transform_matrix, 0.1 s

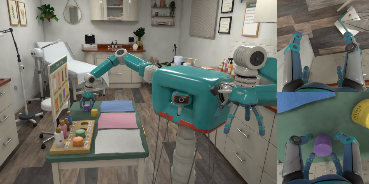R 325 -661 857, 10 -9 -99, 99 2 10, 69, tips 0 -41 123, 41 0 123, 0 42 123, -41 0 123. L 373 443 1136, 0 -1 -100, 0 -100 1, 126, tips 0 73 123, 73 0 123, 0 -73 123, -73 0 123. Base. Camera 1033 704 1426, -64 -72 -29, -75 66 2
right matrix: -0.006 0.995 0.101 0.325 0.995 0.015 -0.094 -0.661 -0.095 0.100 -0.990 0.857; gripper: 0.069; thumb: 0.000 -0.041 0.123; index: 0.041 0.000 0.123; middle: 0.000 0.042 0.123; ring: -0.041 0.000 0.123
left matrix: 1.000 0.001 0.001 0.373 0.001 -1.000 -0.007 0.443 0.001 0.007 -1.000 1.136; gripper: 0.126; thumb: 0.000 0.073 0.123; index: 0.073 0.000 0.123; middle: 0.000 -0.073 0.123; ring: -0.073 0.000 0.123
base: 0.000 0.000 0.000

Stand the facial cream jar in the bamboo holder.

right matrix: -0.006 0.995 0.101 0.325 0.995 0.015 -0.094 -0.661 -0.096 0.100 -0.990 0.857; gripper: 0.061; thumb: 0.000 -0.036 0.123; index: 0.036 0.000 0.123; middle: 0.000 0.037 0.123; ring: -0.036 0.000 0.123
